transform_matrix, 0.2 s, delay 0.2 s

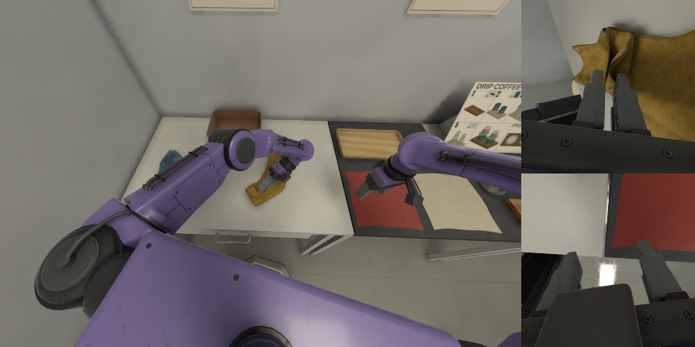R 461 -251 959, 0 0 -100, 50 -87 0, 64. L 432 106 841, -63 53 -58, 44 -38 -82, 13. Base. Head 17 58. Camera 117 20 1474, 51 15 -85, 29 -96 0
right matrix: 0.866 0.501 -0.004 0.461 0.501 -0.866 -0.001 -0.251 -0.004 -0.001 -1.000 0.959; gripper: 0.064
left matrix: 0.647 0.436 -0.625 0.432 0.762 -0.378 0.526 0.106 -0.007 -0.817 -0.577 0.841; gripper: 0.013
base: 0.000 0.000 0.000
head: 0.296 1.013

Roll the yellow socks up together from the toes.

right matrix: 0.866 0.501 -0.004 0.460 0.501 -0.866 0.000 -0.251 -0.004 -0.002 -1.000 0.960
left matrix: 0.653 0.429 -0.624 0.445 0.757 -0.366 0.541 0.095 0.004 -0.826 -0.564 0.851; gripper: 0.020
head: 0.295 1.013
